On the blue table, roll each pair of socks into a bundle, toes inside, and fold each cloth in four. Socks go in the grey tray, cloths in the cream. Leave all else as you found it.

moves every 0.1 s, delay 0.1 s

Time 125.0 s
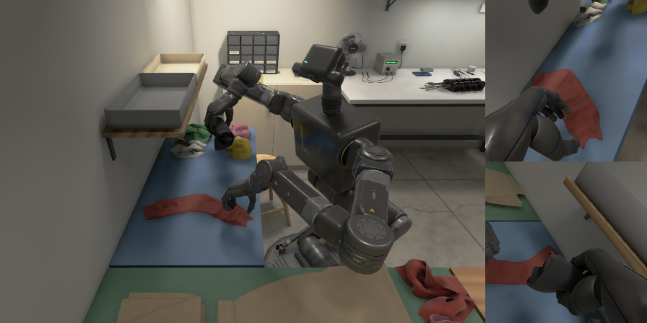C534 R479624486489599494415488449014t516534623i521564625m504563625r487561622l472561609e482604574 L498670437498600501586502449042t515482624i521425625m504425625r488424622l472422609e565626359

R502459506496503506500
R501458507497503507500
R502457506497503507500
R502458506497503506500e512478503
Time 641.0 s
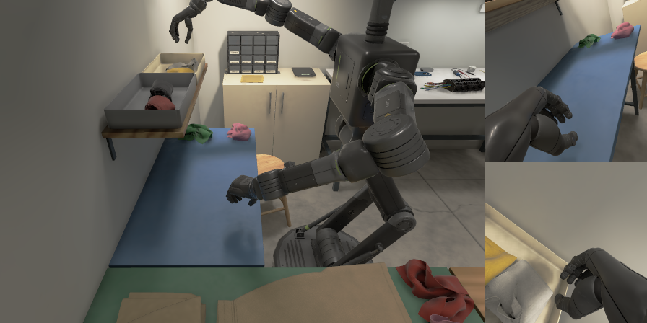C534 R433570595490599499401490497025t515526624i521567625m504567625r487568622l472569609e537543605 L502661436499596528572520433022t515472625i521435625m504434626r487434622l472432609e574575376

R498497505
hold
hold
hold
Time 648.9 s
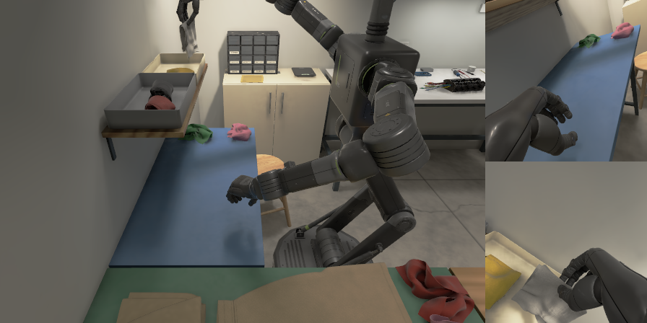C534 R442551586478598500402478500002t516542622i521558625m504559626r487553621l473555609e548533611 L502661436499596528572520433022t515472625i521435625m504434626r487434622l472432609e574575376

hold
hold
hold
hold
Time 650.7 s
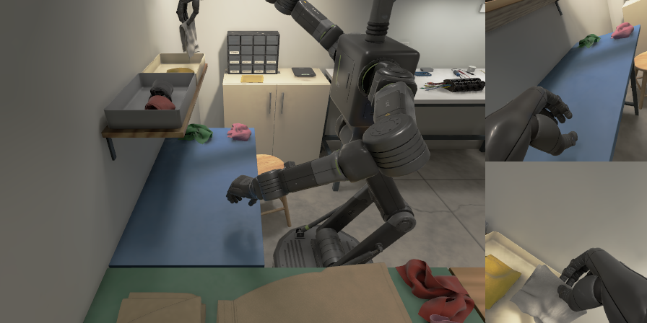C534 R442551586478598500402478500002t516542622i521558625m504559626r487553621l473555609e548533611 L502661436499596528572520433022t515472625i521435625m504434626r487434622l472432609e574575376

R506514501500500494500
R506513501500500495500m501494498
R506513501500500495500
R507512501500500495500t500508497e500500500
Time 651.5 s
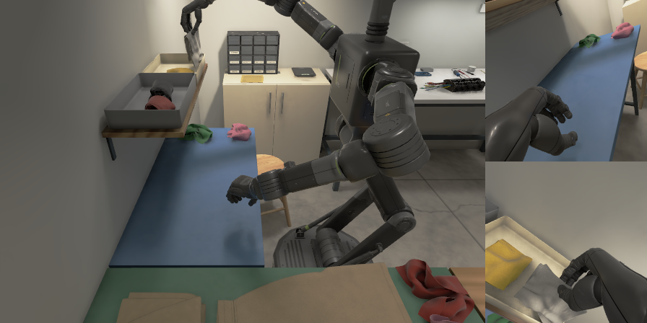C534 R446561586490599500401490499002t517541622i521558625m504559626r487553621l473555609e547534611 L502661436499596528572520433022t515472625i521435625m504434626r487434622l472432609e574575376

hold
hold
hold
hold
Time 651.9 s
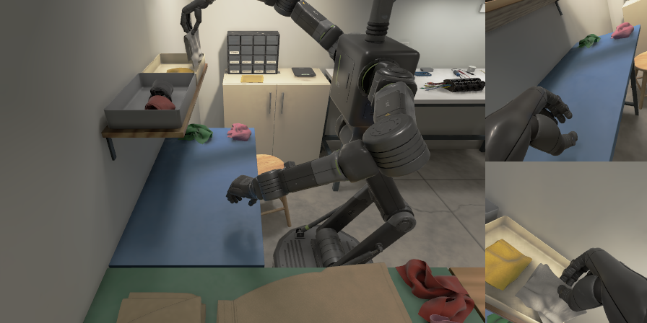C534 R446561586490599500401490499002t516541622i521558625m504559626r487553621l473554609e547534611 L502661436499596528572520433022t515472625i521435625m504434626r487434622l472432609e574575376

hold
hold
R507484500500500503500
R512469499500500505500
R515461498500500507500
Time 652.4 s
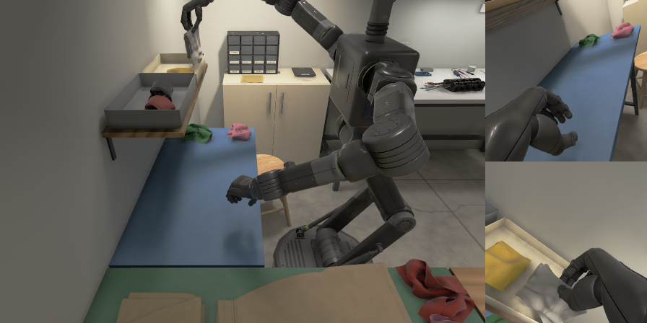C534 R447556586487599500401487499002t516541622i521558625m504559626r487553621l473554609e548534612 L502661436499596528572520433022t515472625i521435625m504434626r487434622l472432609e574575376

R517465497500500506500
R524477490500500504500e518489508
R532492482e521490511
R536499478e521493512
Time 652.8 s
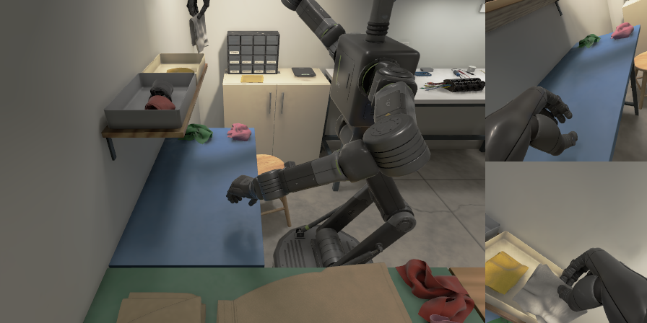C534 R455545583480598500402480499002t516542622i521558625m504559626r487553621l473554609e555529615 L502661436499596528572520433022t515472625i521435625m504434626r487434622l472432609e574575376

R537500478e520494510
R537499478
R536501477 L501498501
R526510475 L499495506503498496500
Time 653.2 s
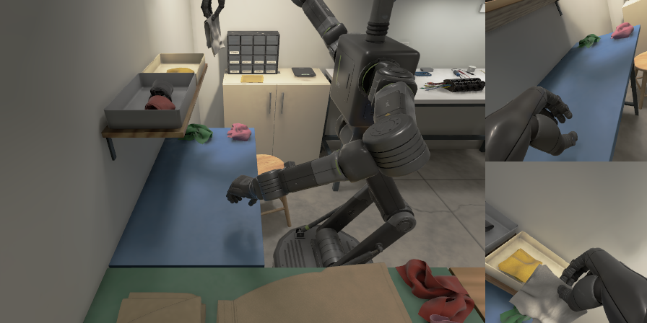C534 R469545574479598500402479500002t516542622i521558625m504559626r487553621l473554609e564526619 L502661436499596528572520433022t515472625i521435625m504434626r487434622l472432609e574575376

R515521473499500498500 L496492512507495492500e496503502
R509528472 L495490514509494490500e495503502
R508528473500500498500 L495491513510494490500e493502503
R509527472 L495490514510494491500
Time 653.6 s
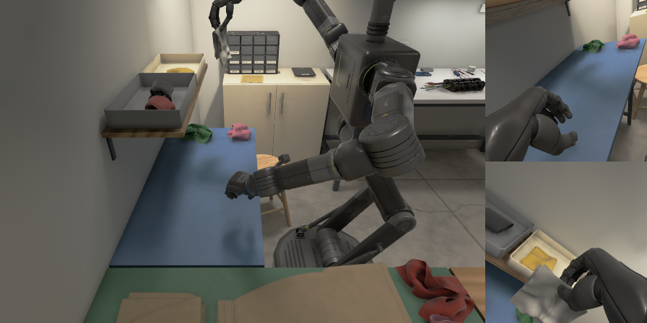C534 R478554561481598499402481500002t516542622i521558625m504559626r487553621l473554609e565525619 L501658441508592538578518440022t515472625i521435625m504434626r487434622l472432609e572576377

R510526472500499499500e492494489 L496491515509494490500
R511527472 L496490515509494490500
R511527473500500499500 L496490514509494490500
R510528473500500498500 L496490514510494490500
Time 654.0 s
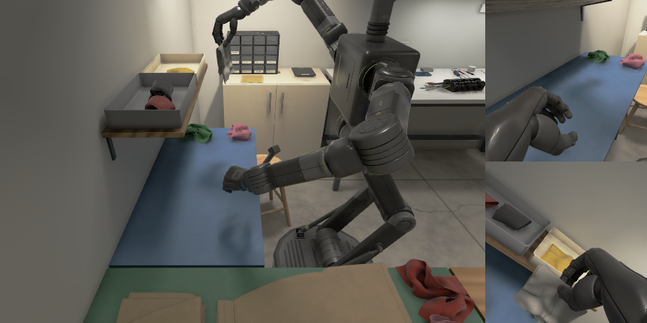C534 R482566548482598500402482499002t516541622i521558625m504559626r487553621l473554609e561523615 L499654448517584552586513450022t515472625i521435625m504434626r487434622l472432609e568576379

R510526473 L496490515510494491500
R510527472499500499500e486496481 L496491514509494491500
R510526474499500499500e486496479 L497491514509494491500
R508524478500500499500 L497491517510493493500
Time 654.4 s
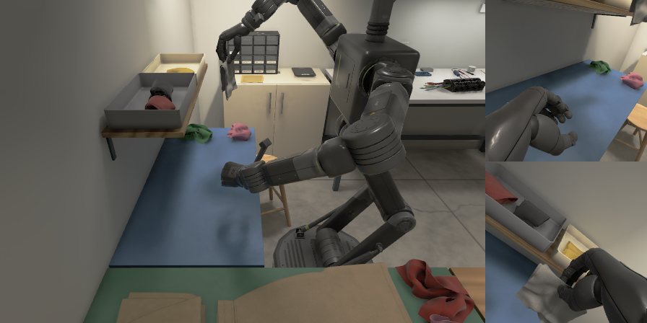C534 R485579536485599500401485499002t516541622i521558625m504559626r487553621l473554609e555522608 L497649454523572565591507460022t515472625i521435625m504434626r487434622l472432609e565577380

R506520482500500499500 L498492518511492495500
R505520484500500499500 L498493519512492496500
R505520484500500499500 L498493520512492497500
R505520484 L498493521512491497500
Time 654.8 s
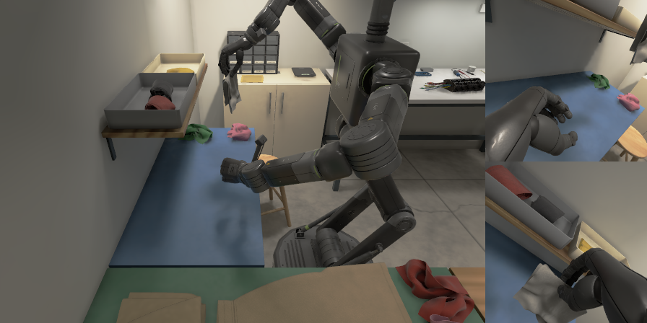C534 R488588528486599500401486500002t516541622i521558625m504559626r487553621l473554609e549522600 L496646462520558579596506471022t515472625i521435625m504434626r487434622l472432609e565580381

R505519484499500499500e488502482 L498493520512491497500
R505520484e489502482 L498493519512492497500
R505520484500500499500 L498492519511492497500
R505521485 L498493520511491497500
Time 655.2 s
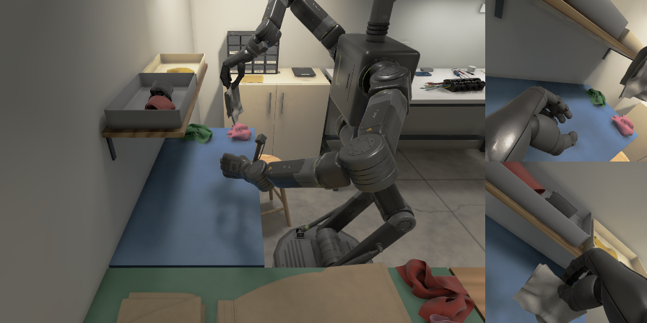C534 R489598520488599499401488500002t516541622i521558625m504559626r487553621l473554609e544523592 L494643471512543590599505484022t515472625i521435625m504434626r487434622l472432609e566589381

R504519485500500499500 L499493521512491497500
R505519485 L499493521512492497500
R505518485500500499500 L498493519511492497500
R503511491 L499495511507495498500
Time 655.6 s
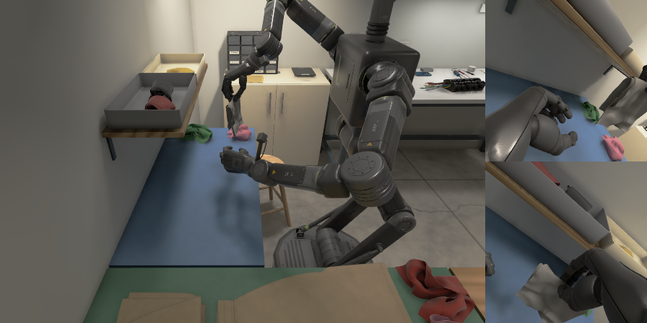C534 R491607513489599500401489499002t516541622i521558625m504559626r487553621l473554609e538527584 L492639480502526597600502497022t515472625i521435625m504434626r487434622l472432609e569601383

hold
hold
L501499502
hold
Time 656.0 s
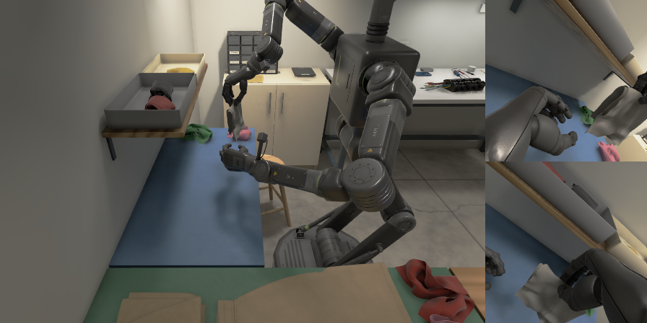C534 R491609511490599500401490500002t516541622i521558625m504559626r487553621l473554609e536528581 L492639481499522598600500501022t515472625i521435625m504434626r487434622l472432609e571606384

hold
hold
R501499502
hold
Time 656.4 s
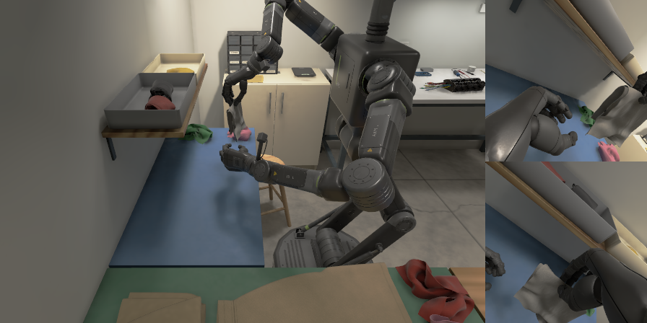C534 R491609511490599500401490500002t516541622i521558625m504559626r487553621l473554609e536528581 L492639481499522598600500500022t515472625i521435625m504434626r487434622l472432609e570606385

hold
hold
hold
hold
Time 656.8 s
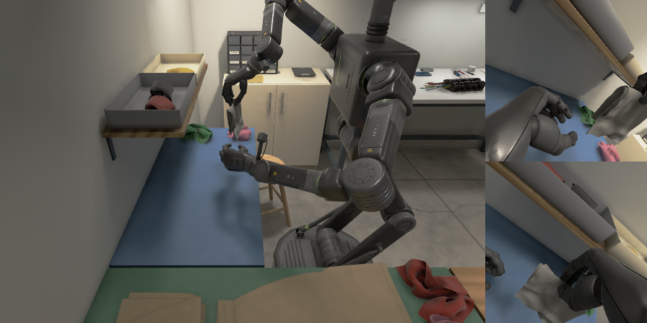C534 R491609511490599500401490500002t516541622i521558625m504559626r487553621l473554609e536528582 L492639481499522598600500500022t515472625i521435625m504434626r487434622l472432609e570606385

hold
hold
hold
hold
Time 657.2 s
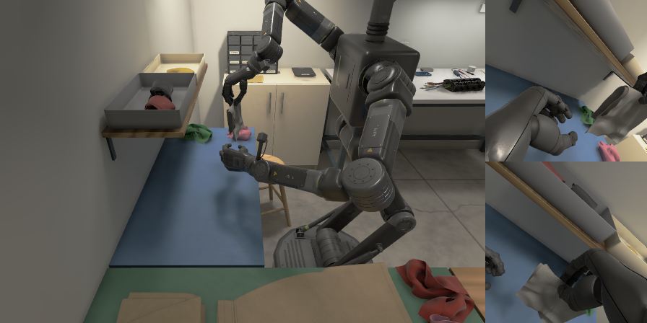C534 R491609511490599500401490500002t516541622i521558625m504559626r487553621l473554609e536528582 L492639481499522598600500500022t515472625i521435625m504434626r487434622l472432609e570606385

hold
hold
hold
hold
hold
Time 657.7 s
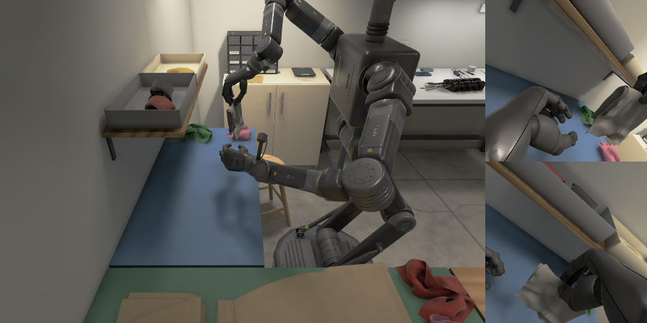C534 R491609511490599500401490500002t516541622i521558625m504559626r487553621l473554609e536528582 L492639481499522598600500500022t515472625i521435625m504434626r487434622l472432609e570606385

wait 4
L503500509505501500500
L504501518509502500500
L504501522511503500500
L504501521510503500500
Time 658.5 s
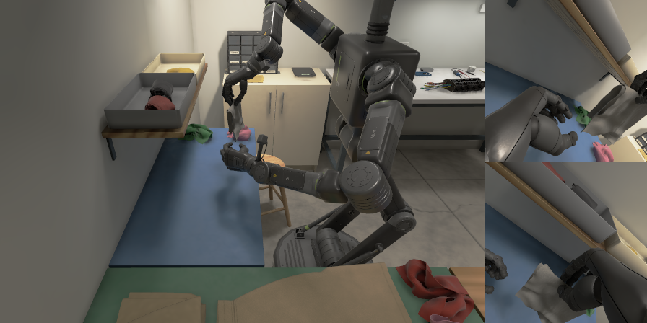C534 R491609511490599500401490500002t516541622i521558625m504559626r487553621l473554609e536528582 L493639485501515599600500499022t515472625i521435625m504434626r487434622l472432609e570610387

L503500521507502500500
L503500522
L502499522
L502499522
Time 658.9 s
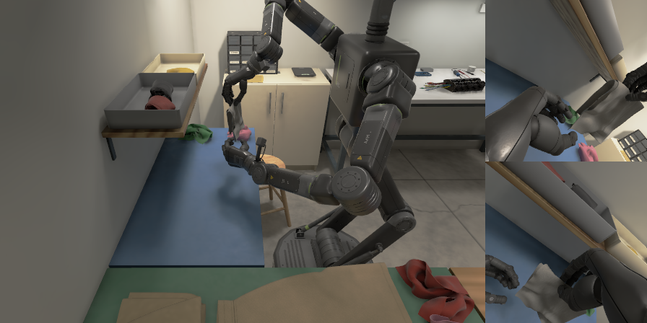C534 R491609511490599500401490500002t516541622i521558625m504559626r487553621l473554609e536528582 L494639493504505600600500496022t515472625i521435625m504434626r487434622l472432609e568617392

L502498521
L502498522
L502499522
L502499520
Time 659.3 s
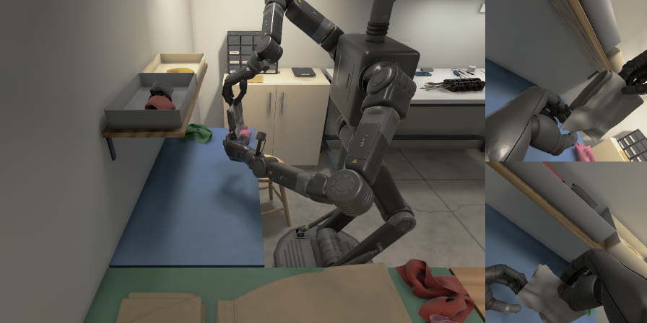C534 R491609511490599500401490500002t516541622i521558625m504559626r487553621l473554609e536528582 L494639503504505600600500496022t515472625i521435625m504434626r487434622l472432609e567622398

L502499512
hold
hold
Lt500499500m500501500r500502500l500502500
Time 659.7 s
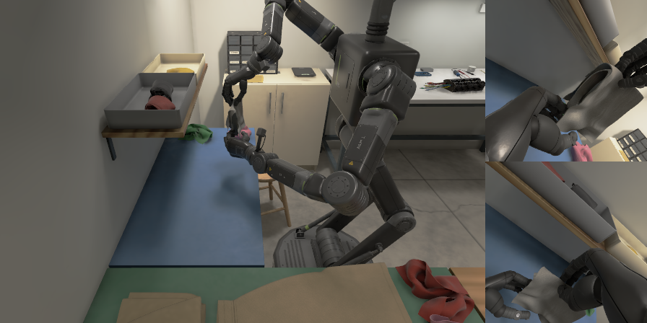C534 R491609512490599500401490500002t516541622i521558625m504559626r487553621l473554609e536528582 L495639508504505600600500496022t515472625i521435625m504434626r487434622l472432609e566626401

Lt500495499i500502500m500502500r500506500l500506500
Lt500497500m500503500r500502500l500502500
Li500501500m500501500r500504500l501504500
L501499501t501493498i500503499m500502499r500503500l501503500
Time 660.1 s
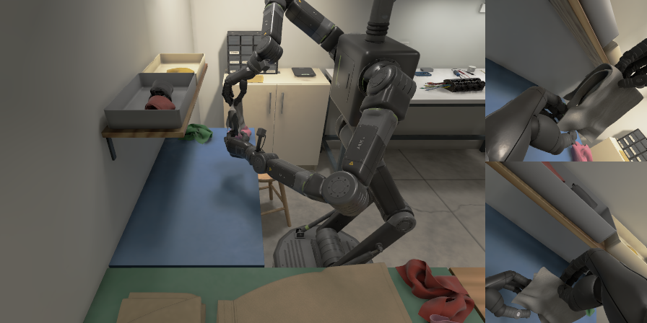C534 R491609511490599500401490500002t516541622i521558625m504559626r487553621l473554609e536528582 L495639508504505600600500496018t515469624i521436625m504436626r487438622l472436609e566626401

Lt501488496i500506498m500504498r500504500l500504500
Lt501488496i500507498
Lt500492497
Lt500496499
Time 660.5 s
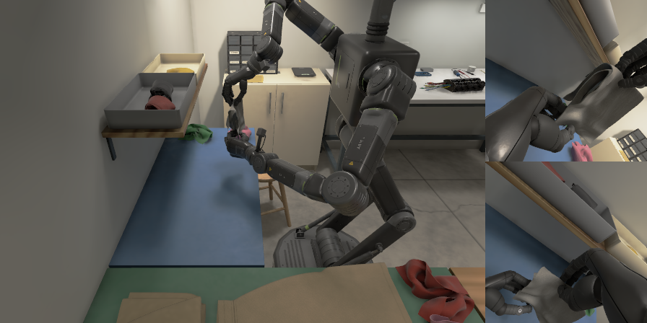C534 R491609511490599500401490500002t516541622i521558625m504559626r487553621l473554609e536528582 L495639508504505600600500496006t516461622i521440624m504439624r487441622l472439609e566626401

Lr500501500l500501500
Lm500501500
Lt500497499i500503499r500501500
Lm500502500r500501500l500501500
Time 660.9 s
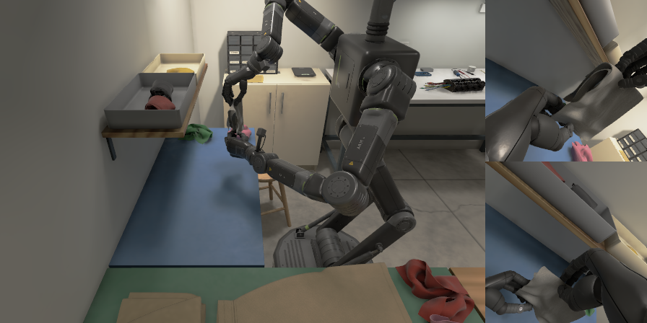C534 R491609511490599500401490500002t516541622i521558625m504559626r487553621l473554609e536528582 L495639508504505600600500496001t516457621i521442624m504440624r487442622l472440609e566626401

hold
hold
Lt500496499i499504499r500501500
hold
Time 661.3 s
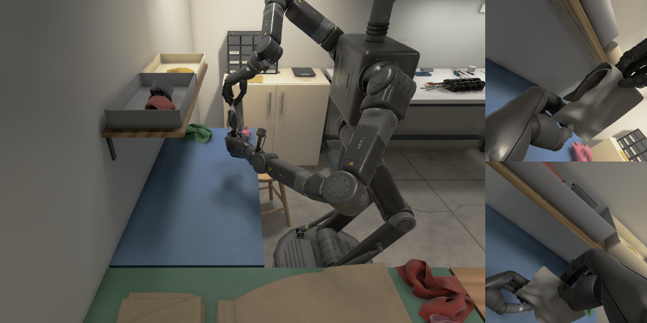C534 R491609511490599500401490500002t516541622i521558625m504559626r487553621l473554609e536528582 L495639508504505600600500496000t516457621i521442624m504442624r487443622l472441609e566626401

hold
Lr500501500l501501500
Lm500501500
R503499501500500499500 L498496500
R507499500500500498500 L493490499499498500500i500505499
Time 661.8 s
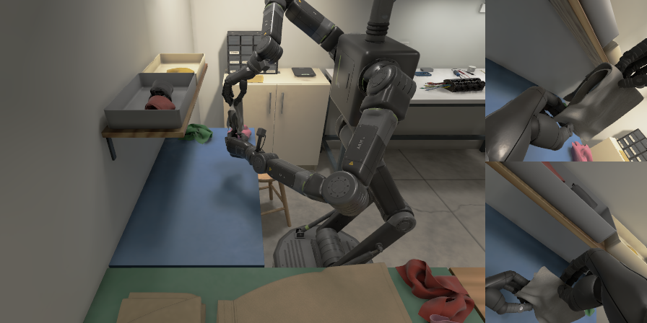C534 R491609511490600500400490500002t516541622i521558625m504559626r487553621l473554609e536528582 L494639508504505600600500496000t516456621i520442624m504442624r487444622l473442609e566626401

R511500500500500497500e502496499 L488485498499497500500t501496499
R512501499500500497500e502496499 L487484498499497500500l500501500
R513501499500500497500e502497500 L486483497499496500500t501495499m500501500r500501500
R513501499500500496500 L486482497499496500500i500505498m500502500
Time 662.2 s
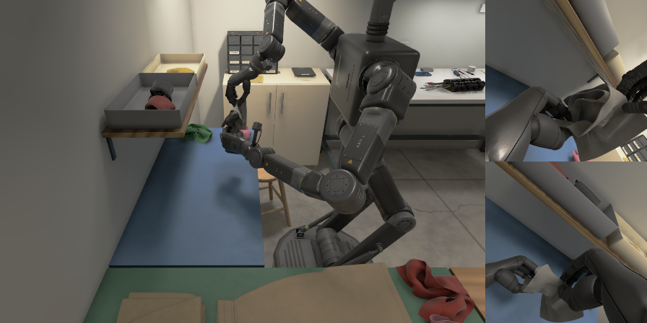C534 R495609511494600500400494500002t516541622i521558625m504559626r487553621l473554609e536527581 L490634507501506600600500499000t516457622i521442625m504443624r487445622l473442609e564625401

R511503500499499496500 L487481498499497500500t501494498i500506498l500501500
R509509501496499496500 L490477498r500501500
R507515503494499496500 L493475498l500501500
R506517503493499497500 L494473497m501502499
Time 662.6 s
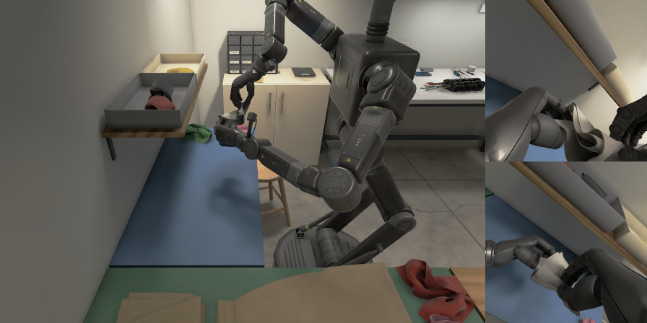C534 R500612510500600496400500499002t516541622i521558625m504559626r487553621l473554609e536528583 L483625505496507600600500504000t516456622i521442625m504444624r487446622l473444609e562623401

R505514503494499497500t500507498i500494498 L495477498
R505506502496499498500t500505499i500495499m500495498 L498487499
R503501502498499500500
R503499501t499501499i500497499m500497498r500502500l500503500
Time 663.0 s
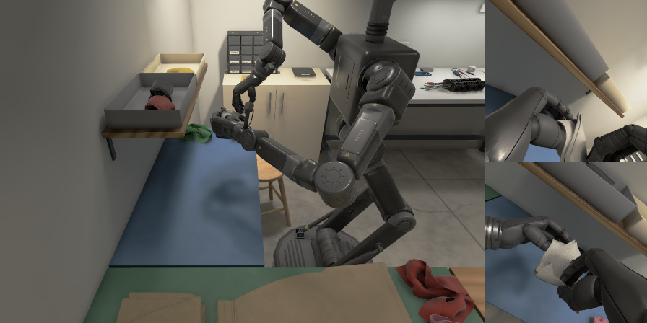C534 R501617511504599489400503497002t517541623i521558625m504559626r487553621l473554609e534533588 L481618505496508600600500504000t516456622i521442625m504444624r487446622l473444609e559617399

R502499502499499500500t499494501i500502500m500502499r500507500l500506500
R502498502498499500500t498492501i500504500m500504499r501508500l500508500
R502499503t498493501i500505500r500507500l500507500
R502499502499499500500t499493500i500506500m500505500r500507500l500508500
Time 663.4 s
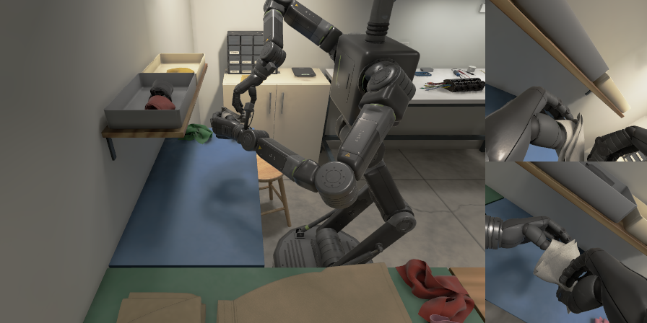C534 R502617512504599487400503496011t515534624i521560625m504561625r488560621l473561609e535534590 L481618504496507600600500504000t516456622i521442625m504444624r487446622l473444609e559617399

R502499502498499500500t500496500i500504500m500503500r500504500l500505500
R502499502t500495500i500505500m500505500r500506500l500506500
R502497507498500500500m500503500e504499509
R501492518496500501500t500496500i500504500m500504500r500504500l500504500e511500524 L502499498
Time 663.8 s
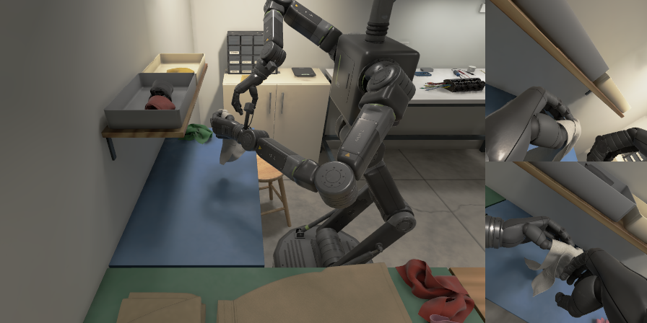C534 R502617512504599485400503495022t515529624i521566625m504566625r487566621l472568609e535534592 L481618504496507600600500504000t516456622i521442625m504444624r487446622l473444609e559618399

R500487527494500502500t500496500i500503500m500503500r500503500l500503500e518501536 L503499496
R500485531493500502500e523503542 L504498495
R499489531494499502500t500497500i500502500m500502500r500502500l500502500e522508538 L506499495
R496502528497498502500e516512531 L511502494500499501500
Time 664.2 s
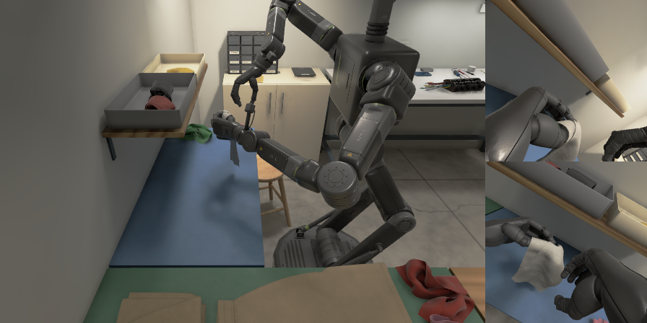C534 R502612523501597477400500494030t515524624i521569625m504569625r487570621l472572609e542535605 L482618502496508600600500504000t516456622i521442625m504444624r487446622l473444609e560617398

R494514525500498502500i500502500m500502500r500502500l500502500e508519524 L515504493500498501500
R493518524501498502500i500501500m500501500r500501500e506527524 L517505492500498500500
R493518525502498503500t500499500i500501500m500501500r500501500e508526524 L518504493500498500500
R493518525502497503500l500501500e509528522 L518505494500498500500
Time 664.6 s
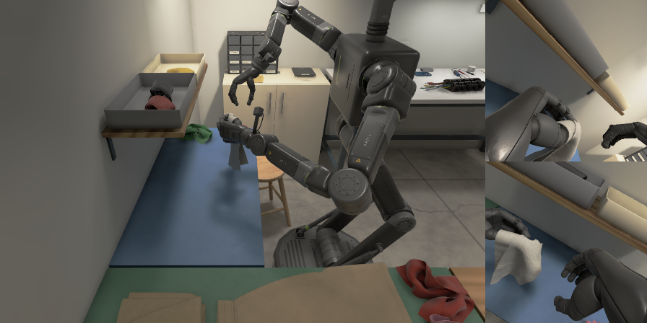C534 R499618534499597476400497491033t515523624i521571625m504571625r487572621l472574609e547543617 L488620499494508600600501506000t516456622i521442625m504444624r487446622l473444609e567620396

R493517525501497503500t500498500i500501500m500501500r500501500l500501500e511528521 L518505494
R492517525501498503500e513524521 L518505493501498500500
R493517525501498503500i500501500m500501500r500502500l500501500e514522518 L518505493
R493518524501497503500i500501500m500501500r500501500l500501500 L518505493500498500500
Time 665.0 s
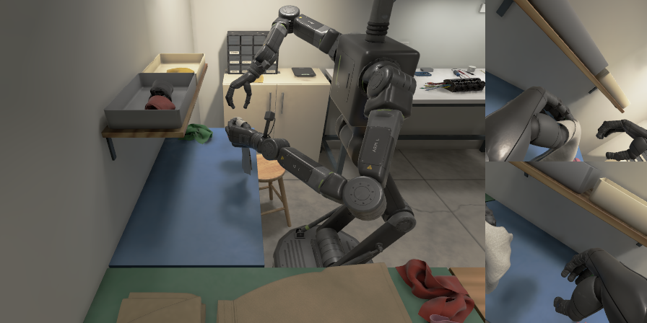C534 R495626545496597478401493487035t514522624i521572625m504572625r487573621l472574609e552554627 L496622496491507599600500509000t516456622i521442625m504444624r487446622l473444609e576625394

R494515521501498503500 L514503494
R497507511 L508501497
R499501503
hold
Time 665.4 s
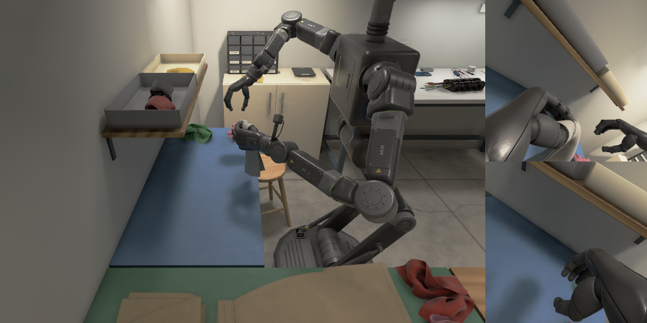C534 R493631552494597479402490485036t514521624i521573625m504573625r487573622l472575609e557560632 L500624495489508599599500511000t516456622i521442625m504444624r487446622l473444609e583627394

hold
hold
hold
R501499498 L500500499
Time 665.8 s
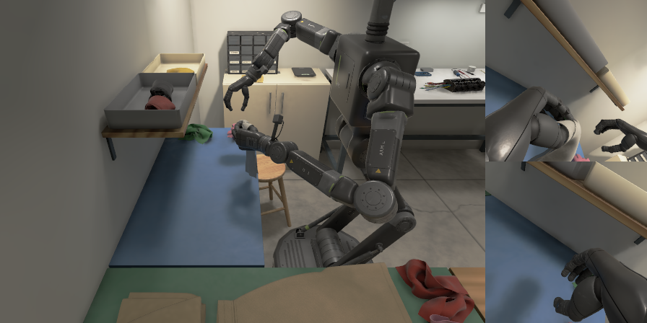C534 R493631552494597479402490485036t514521624i521573625m504573625r487573622l472575609e557560632 L500624495489507599599500511000t516456622i521442625m504444624r487446622l473444609e583627393

hold
hold
hold
hold
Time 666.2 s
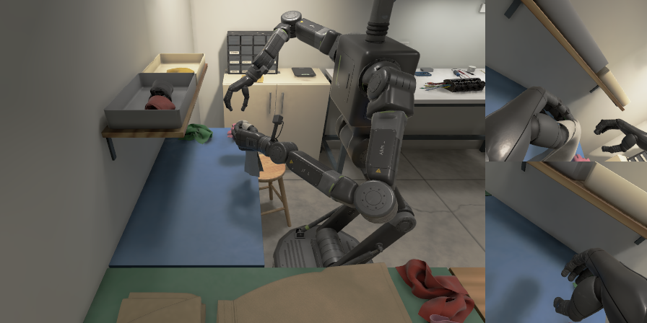C534 R493631552493597479402490485036t514521624i521573625m504573625r487573622l472575609e556560631 L500624494489507599599500511000t516456622i521442625m504444624r487446622l473444609e583627393

hold
hold
hold
hold
